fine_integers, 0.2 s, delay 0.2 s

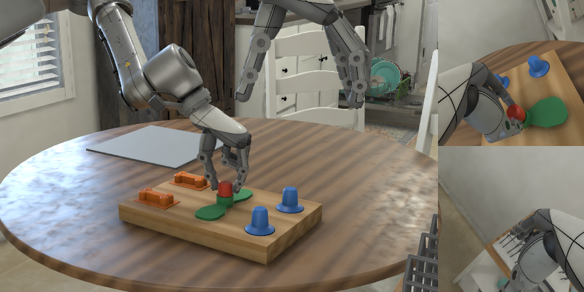R 562 -412 329, -1 0 -100, 87 -50 -1, 104, tips 9 -10 133, 25 112 135, 7 113 135, -11 113 131. L 625 -37 75, -1 0 -100, -78 62 0, 13, tips 15 -30 134, 17 -70 136, 7 -49 67, -12 -46 60. Base. Camera 242 -993 470, 34 89 -30, 93 -36 -1
56191,-41170,32889,-27165,-15681,56,10370,876,-999,13307,2489,11225,13492,652,11268,13534,-1138,11308,13134,62451,-3733,7544,13657,-28238,-25,1254,1528,-3047,13388,1664,-6967,13552,712,-4875,6749,-1153,-4623,6007,0,0,0

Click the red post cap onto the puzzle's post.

56197,-41154,32880,-27175,-15686,65,10370,877,-993,13308,2491,11221,13493,655,11266,13535,-1140,11305,13136,62508,-3668,7713,13653,-28232,-20,1828,1410,-2535,13388,1647,-7347,13572,706,-4793,6816,-1154,-4579,6060,22,13,-1
